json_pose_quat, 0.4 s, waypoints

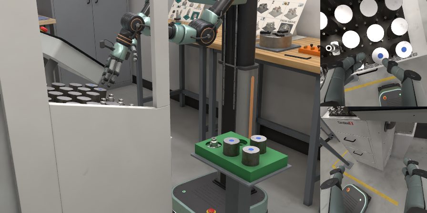R 372 -328 91, 65 50 -57, 53 -84 -12, 126, tips 0 -75 146, 12 74 147, -12 74 147. L 691 147 159, 50 -8 -86, -25 -97 -6, 41, tips 0 28 145, 12 -26 146, -12 -35 147. Base. Camera 1349 1575 620, -50 -79 -35, -84 54 -3
{"right": {"position": [0.372, -0.328, 0.091], "rotation": [0.179, -0.858, -0.221, -0.427], "gripper": 0.126, "thumb": [0.000, -0.075, 0.146], "index": [0.012, 0.074, 0.147], "middle": [-0.012, 0.074, 0.147]}, "left": {"position": [0.691, 0.147, 0.159], "rotation": [0.004, 0.957, -0.129, 0.261], "gripper": 0.041, "thumb": [0.000, 0.028, 0.145], "index": [0.012, -0.026, 0.146], "middle": [-0.012, -0.035, 0.147]}, "base": [0.000, 0.000, 0.000]}

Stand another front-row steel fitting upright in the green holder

{"right": {"position": [0.372, -0.327, 0.092], "rotation": [0.179, -0.859, -0.221, -0.427]}, "left": {"position": [0.684, 0.190, 0.157], "rotation": [-0.007, 0.974, -0.030, 0.224], "gripper": 0.033, "thumb": [0.000, 0.026, 0.145], "index": [0.012, -0.024, 0.146], "middle": [-0.012, -0.025, 0.147]}}
